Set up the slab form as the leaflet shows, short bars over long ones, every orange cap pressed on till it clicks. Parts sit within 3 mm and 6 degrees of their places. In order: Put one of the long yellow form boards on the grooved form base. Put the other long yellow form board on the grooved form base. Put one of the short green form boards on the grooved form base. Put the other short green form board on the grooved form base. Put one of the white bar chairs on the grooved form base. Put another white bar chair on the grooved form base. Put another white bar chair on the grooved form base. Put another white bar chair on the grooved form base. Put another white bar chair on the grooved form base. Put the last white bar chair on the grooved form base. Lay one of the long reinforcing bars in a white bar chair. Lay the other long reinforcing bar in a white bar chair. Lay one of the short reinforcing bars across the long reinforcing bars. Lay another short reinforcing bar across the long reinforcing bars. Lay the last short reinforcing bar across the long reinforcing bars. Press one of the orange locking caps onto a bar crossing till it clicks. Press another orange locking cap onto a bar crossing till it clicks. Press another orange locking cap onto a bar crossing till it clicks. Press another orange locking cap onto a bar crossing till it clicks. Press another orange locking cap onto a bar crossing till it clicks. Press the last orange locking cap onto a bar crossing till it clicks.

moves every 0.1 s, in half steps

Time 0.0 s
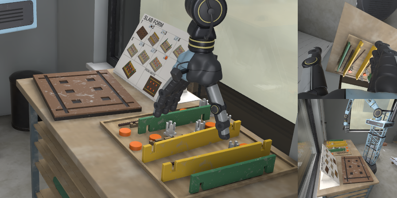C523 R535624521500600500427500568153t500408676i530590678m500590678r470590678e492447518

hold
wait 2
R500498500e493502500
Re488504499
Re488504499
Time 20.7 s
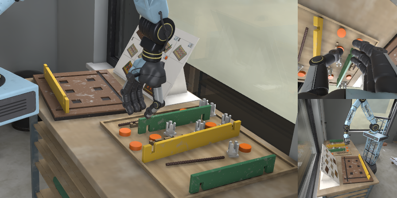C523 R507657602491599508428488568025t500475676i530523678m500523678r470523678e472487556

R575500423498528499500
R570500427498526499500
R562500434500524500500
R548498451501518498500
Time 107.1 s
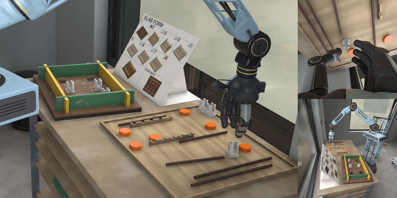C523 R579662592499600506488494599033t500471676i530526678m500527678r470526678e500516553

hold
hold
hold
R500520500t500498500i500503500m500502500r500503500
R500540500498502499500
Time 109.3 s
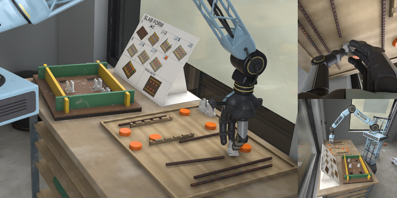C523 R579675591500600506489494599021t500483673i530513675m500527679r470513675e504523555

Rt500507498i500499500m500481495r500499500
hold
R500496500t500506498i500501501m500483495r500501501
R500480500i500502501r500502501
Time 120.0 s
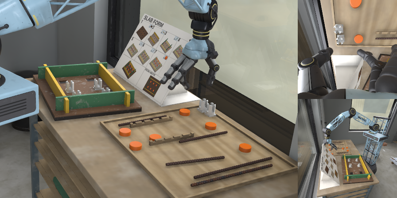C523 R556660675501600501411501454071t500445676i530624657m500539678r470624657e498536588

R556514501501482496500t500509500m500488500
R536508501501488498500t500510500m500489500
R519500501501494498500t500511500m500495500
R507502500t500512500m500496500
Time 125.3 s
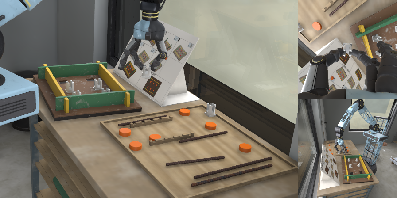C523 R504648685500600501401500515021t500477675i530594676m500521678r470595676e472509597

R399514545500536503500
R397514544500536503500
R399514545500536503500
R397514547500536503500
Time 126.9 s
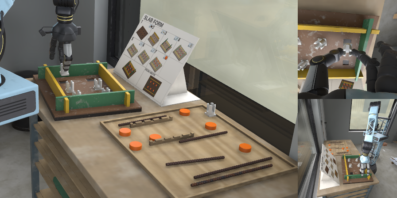C523 R424664721498600505462494592021t500477675i530594676m500521678r470595676e423516632

R497522500
hold
hold
R500500500
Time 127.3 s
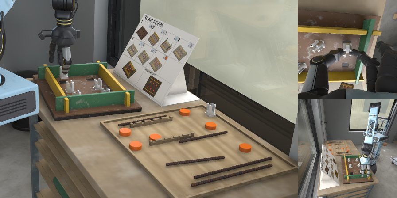C523 R423667721498600506462494592021t500477675i530594676m500521678r470595676e423517633

hold
hold
hold
hold
R503500500493500500500
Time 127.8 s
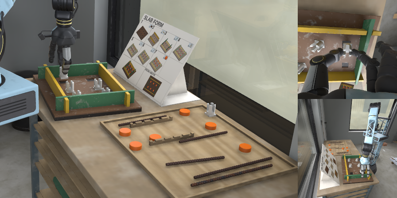C523 R423667721498600505462494592021t500477675i530594676m500521678r470595676e423517633

R503500500487498501500
R500508500
R500516500
R500516500
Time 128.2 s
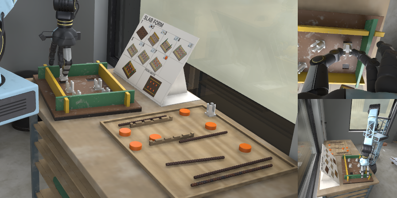C523 R423670721497600500461499592021t500477675i530594676m500521678r470595676e423521635

R500516500
R501514498
R501512498
R500510500
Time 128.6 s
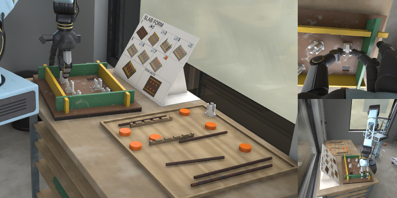C523 R423673721497600500461499592021t500477675i530594676m500521678r470595676e423523636

R500508500
hold
hold
R500500500t500508498m500488496
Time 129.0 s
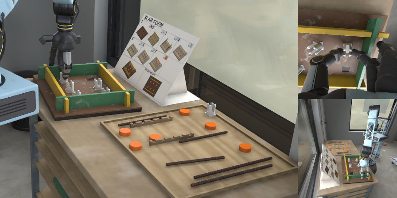C523 R423673721497600500461499592021t500477675i530594676m500521678r470595676e423523637

R500498500t500499500m500499500
Rm500501500
R500498500
R500496500t500499500
R500492500i500502499m500501500r500502499
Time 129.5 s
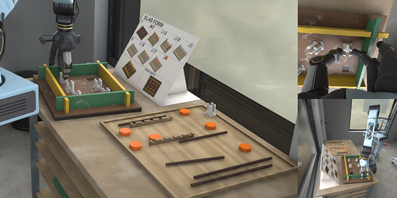C523 R423673721497600500461499592025t500475676i530594676m500523679r470595676e423523637

R503476500t500496500m500504500
R508460496500502500500t500496499m500504499
R532452486498516499500i500505498r500504498
R562454475498530499500t500499500i500514493m500501500r500515492
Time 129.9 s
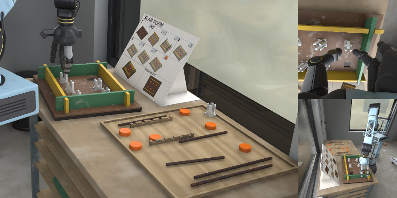C523 R426665720498600500465499594032t500471675i530597675m500527678r470597675e423518634

R579458468500538500500i500517491r500517490
R588458467500540500500t500500501i500516490r500516490
R588458467498542499500i500514490r500515489
R589460465498542499500i500511491r500511491
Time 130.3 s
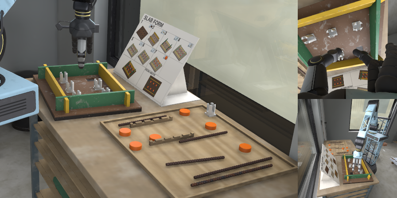C523 R445656713498600501495499600033t500471676i530616664m500527678r470617663e429511627

R589462465498542499500i500508494r500507494
R589462465498542499500
R581464469498538499500i500502498
R570468474498534499500r500501499
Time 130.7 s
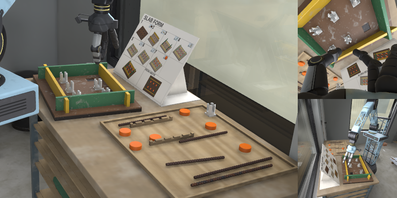C523 R463648706499600501526500597033t500471676i530624658m500527678r470624658e433505621

R554476480498526499500
R537484487498516499500
R517492493498508499500
R504496498
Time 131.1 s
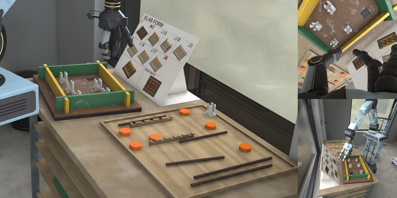C523 R472644703499600500539501592033t500471676i530624657m500527678r470624657e435504619

hold
R500500500
Rt500499500m500501500
Rt500491504i500496504m500509503r500496504
Rt500470507i500485512m500526505r500485512
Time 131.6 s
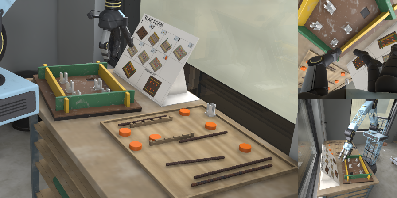C523 R472644703500600499539501592043t500467678i530623659m500532680r470623659e435504619

Rt500451504i500474518m500547503r500473518
Rt500447497i500472517m500548498r500471517
Ri500479510r500480510
Rt500477493m500520495
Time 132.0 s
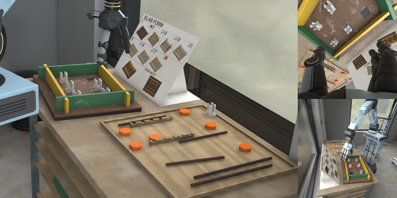C523 R472644703500600499539501592146t500414679i530592677m500583680r470593677e435504619

hold
Rt500495498
R502500497t500500499i500498500m500499499r500498500
R516500484500504500500t500505499i500494500m500495499r500494500
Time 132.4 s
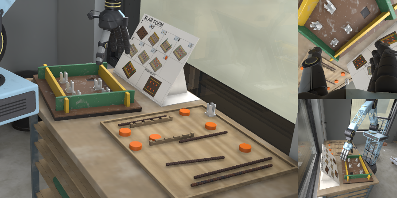C523 R472644702500600499539501592153t500408676i530588678m500588678r470589678e435504619

R534498470503508500500t500508500i500491500m500492500r500491500e507490487
R554498455503512500500t500510500i500490500m500491500r500490500
R568500443501514498500t500510500i500490500m500490500r500490500
R579500434500518500500t500509500i500490500m500490500r500490500
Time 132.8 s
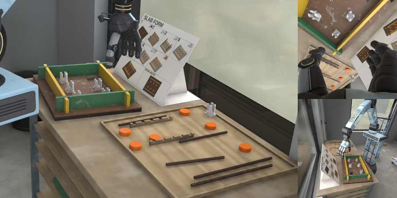C523 R485644692500600501548499588132t500420676i530575678m500576678r470576678e438502615

R580500429502518501500t500507500i500490500m500489500r500490500
R580498429503518500500t500506499i500489500m500489500r500490500
R580500429501518498500t500507499i500489500m500489500r500489500
R582500433501518498500t500507499i500489500m500489500r500489500
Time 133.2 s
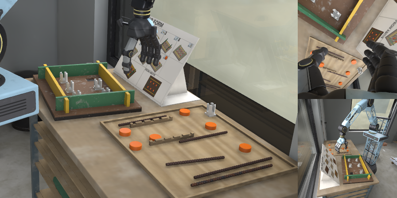C523 R503644677501600502560498580111t500428676i530562678m500562678r470563678e446499608

R584500435501520498500t500508500i500489500m500489500r500489500
R589500441501520498500t500509500i500489500m500489500r500489500
R592498450501520498500t500510500i500488500m500489500r500488500
R598500462501520498500t500510500i500488500m500488500r500488500
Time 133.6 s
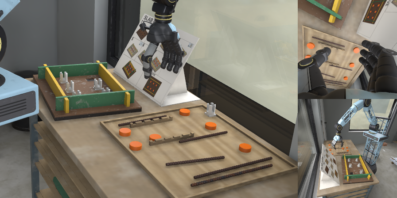C523 R522644665502600503571496570088t500438676i530548678m500549678r470550678e454500603

R601500472501520498500t500510500i500488500m500488500r500488500
R605500487500520497500t500510500i500489500m500488500r500489500
R606500497500520497500t500510500i500489500m500488500r500489500
R605500508501518498500t500511500i500488500m500488500r500488500
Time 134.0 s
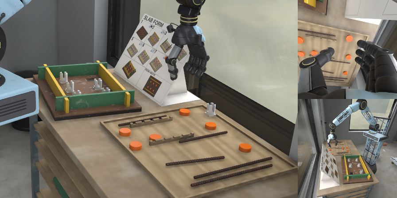C523 R545644663503600503581496559063t500449676i530535678m500535678r470536678e465508603

R604504513502518497500t500511500i500490500m500495500r500489500
R600518515502520497500t500512500i500495500m500495500r500495500
R591536514502520497500t500512500i500497500m500496500r500496500
R566558511t500512500
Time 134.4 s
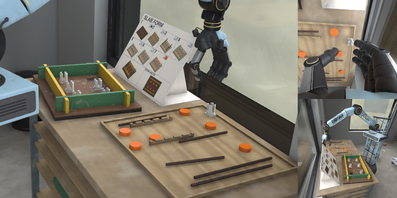C523 R566649666505600503588495547043t500462676i530527678m500528678r470528678e476523606

R537572507501504498500t500501500m500499500
R515562503t500504499i500497499m500497499r500497499
R503542502t500502500i500499500m500499500r500499500
R499520502t500505500
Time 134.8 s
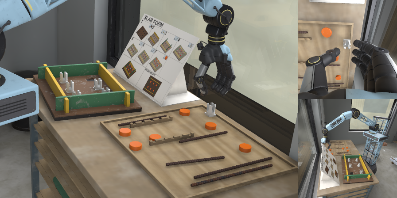C523 R569661667505600503588494547036t500466676i530526678m500526678r470526678e482534609

Rt500505500i500501500m500501500r500501500
Rt500503500i500499500m500499500r500499500
R498500499t500508498i500496499m500496499r500496499
Rt500501500i500501500m500501500r500501500
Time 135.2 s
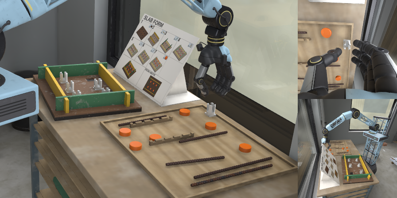C523 R569662667505600503588494547029t500472675i530524677m500524678r470524678e482534609

R500500500m500501500
hold
Rt500499500r500501500
R500504500500500497500t500498500i500502500m500503500r500502500
R501520498503500492500t500498500i500503500r500502500
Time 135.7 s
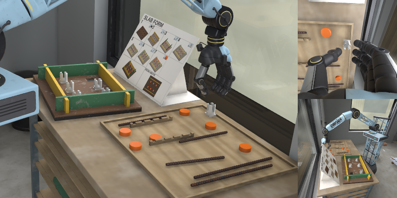C523 R569662667506600503588493547032t500471676i530527678m500526678r470527678e482534609

R504538498507502487500t500498500i500502500r500502500
R505546496505502489500
R504546498503502492500
R501540498
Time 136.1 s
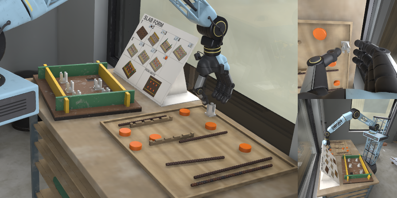C523 R570671667513599506588485545036t500469676i530529678m500529678r470529678e481536610

R498534499
R500520500
hold
hold
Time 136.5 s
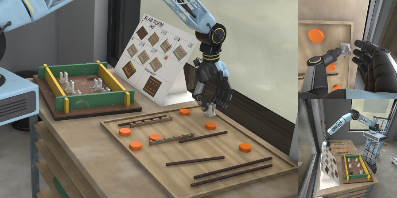C523 R570676667514599506588485545036t500469676i530529678m500529678r470529678e482539611

hold
Rt500501500i500499500m500499500r500499500
Rt500505500i500495500m500495500r500495500
Rt500508500i500492500m500492500r500492500
Rt500504500i500498500m500498500r500498500
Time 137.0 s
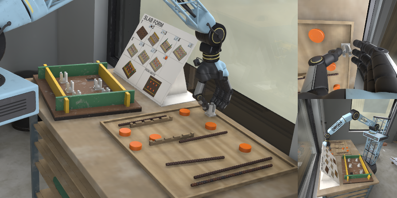C523 R570675667514599506588485545027t500474676i530524678m500524678r470524678e482538611

Rt500508498i500497499m500497499r500497499
Rt500517493i500493497m500492497r500492497
Rt500516494r500492498
Ri500494498m500489497r500493498
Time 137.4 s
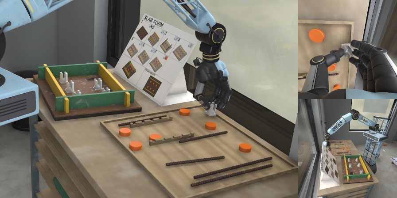C523 R570675666514599506588485545023t500480674i530517675m500526678r470517676e482538611

Rt500510497i500497500m500487497
Rt500513496i500496500m500484495r500496499
Rm500483495
R500496500t500517494i500495499m500480494r500495499
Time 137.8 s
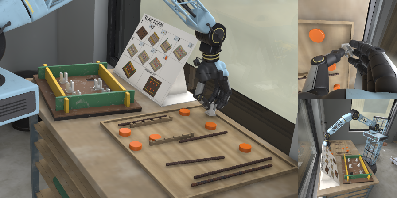C523 R570675666513599506588485545022t500481674i530513675m500526679r470513675e482538611

R501480498t500520491i500494498m500478493r500495498
R501458498t500522490i500494498m500476492r500495498
R500440500m500474491r500496499
R497434500t500517493
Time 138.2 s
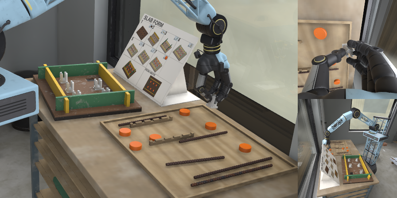C523 R570666666514599507588485545021t500484673i530508673m500528679r470507673e480533609

R484428501500504500500t500511496i500502502m500479494r500501502
R462432498499512502500t500506498i500505502m500483495r500505502
R431456497499522502500t500502500i500507503m500485496r500507503
R406486501499530502500t500502500i500506502m500486496r500506502
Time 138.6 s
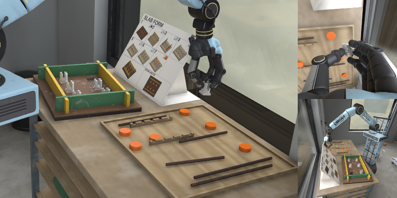C523 R559654666514599505593485534023t500481675i530513676m500526679r470512676e472521609

R394500500499534502500t500503499m500483495e420456533
R391500501498534503500t500506497i500501500
R392500504498534503500t500509497i500499500r500499500
R394502510498536503500t500511496i500498500
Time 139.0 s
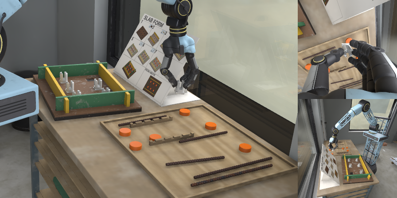C523 R536654666513599501599486509022t500478676i530514676m500524679r470514676e455512615

R396504519498536503500t500514495i500497499m500484495r500497499
R397504530498536503500
R404502542499536502500t500512496m500486496
R408502550499536502500t500510496i500501500m500486496r500501500
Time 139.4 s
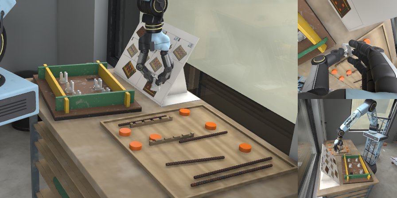C523 R515655673512599498597488481022t500480676i530512676m500525679r470512675e438509622

R411502559499536504500t500509497m500487496
R416502566499536504500t500507498i500502501r500502501
R420502571500534503500m500487496
R420504573500534503500
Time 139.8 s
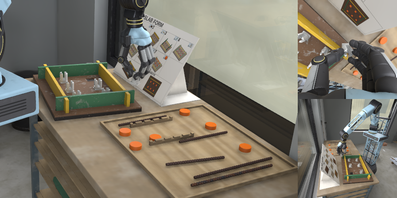C523 R496655688509600495589490456022t500479676i530514676m500525679r470513676e424513630

R425502574499534502500t500507497m500488496
R425502574500534500500t500506498r500501501
R423502573502534501500t500505498i500501500
R423502573502534501500r500501500
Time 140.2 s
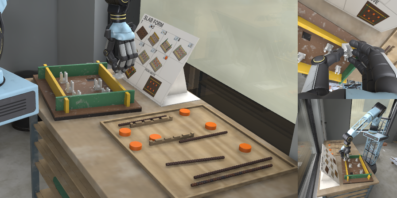C523 R479656704506600494575491434023t500478676i530514676m500524679r470514677e412520637

R426502572502534501500m500489497e450538528
R423504573502534501500t500507497m500488496e451540527
R423502573502534501500t500509497i500499500m500487496r500499500e457540526
R426502572503534502500t500511497m500486496e462540522
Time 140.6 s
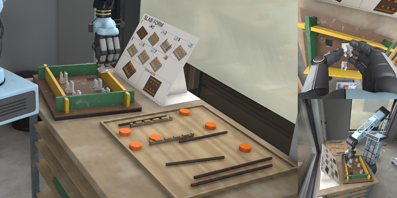C523 R462656720504600493555492417022t500478676i530514676m500524679r470514677e402528642

R432510567503534502500t500512496i500498499m500485495r500497499
R441520559502530501500r500498499
R455536542502520501500t500509497i500499500m500487496r500499500
R473550525502510501500t500508497i500501500r500501500
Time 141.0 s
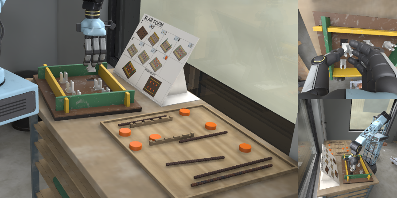C523 R451662731502600493539493408022t500479676i530513676m500524679r470512676e396539647

R489548512t500507498i500501501m500488497
R497538505t500504499i500503501m500490497r500503501
R501522498t500502499i500504501m500492498r500504501
R501506498i500503501
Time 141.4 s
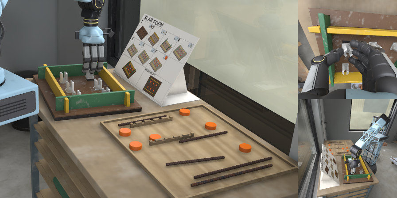C523 R450669732501600494538494408023t500478676i530516677m500524679r470515677e396544649

Rm500491498
Rt500505498
Rt500507498i500499500m500491497r500499500
hold
hold
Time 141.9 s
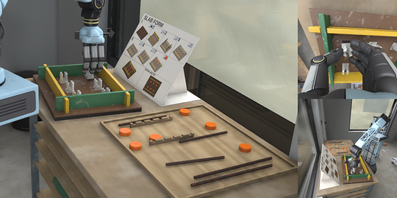C523 R450669732501600494538494408023t500477676i530516677m500523679r470516677e396544649

hold
R502500501495502494500
R502498504488502489500
R498498506484502488500
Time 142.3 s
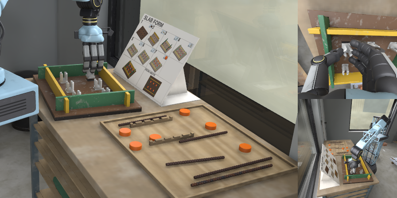C523 R450669732506599489537487408023t500478676i530516677m500523679r470516677e395547650

R499500504484502488500t500505498
R500504503r500501500
R502508501497500498500i500501500
R501512498t500506498
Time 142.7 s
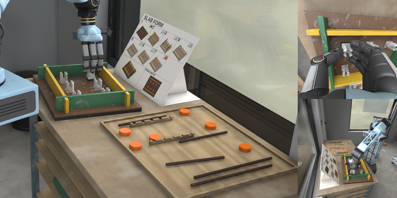C523 R450670733510598482536480409023t500477676i530516677m500523679r470516677e394554652

R500516500i500500499
R500514500t500507498i500499500m500490497r500499500
R500510500t500508498
R501510498t500509497i500499500r500498500
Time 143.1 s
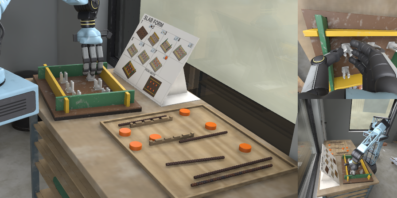C523 R450672733510598483536480409022t500478676i530516677m500524679r470516677e394555652

R500510500m500489497
Ri500499499m500488496
R500508500m500487496r500499499
Rt500508497
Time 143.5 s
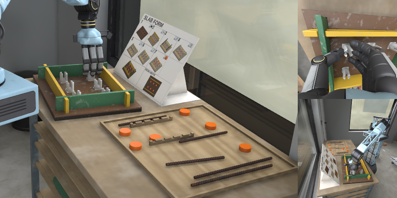C523 R450673733510598484536481408022t500479676i530515676m500525679r470514677e394555652

Ri500499500r500499499
Rt500507498m500489497
R501504498502500501500t500502499m500496499
R500500497505500503500t500499500i500501500m500499500r500501500
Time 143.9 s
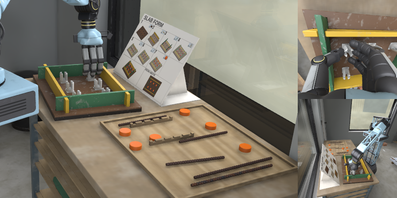C523 R450673733509599486536484408023t500479676i530514676m500525679r470513676e394554652

R500498497507500505500i500502500m500500499
R500496497510500507500t500499500m500501500r500502501
R501494498510500507500t500499500i500502500r500502501
R501490498508500506500t500497500i500504500m500503500r500504500
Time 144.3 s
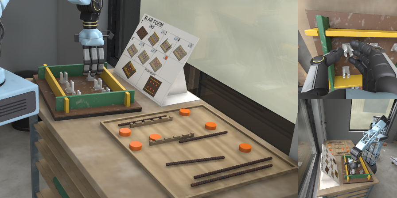C523 R450672733504600492537491407027t500477676i530516676m500527679r470515677e395548651

R501476498505500503500t500493500i500508501m500505499r500510501
R509458491i500509501m500503499r500510501
R529452467502498501500i500507501m500500499
R551458443502496501500m500497500r500504501
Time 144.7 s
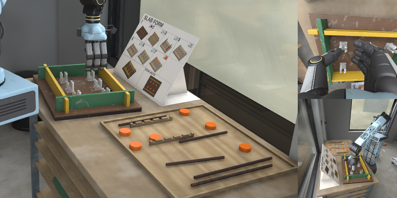C523 R454664728503600495538494408035t500471676i530525677m500530678r470525678e397540648

R567464427500494503500i500502501m500497500e523440475
R570468422500494503500
R569470421502494501500r500501500
R570468422502494501500i500501500
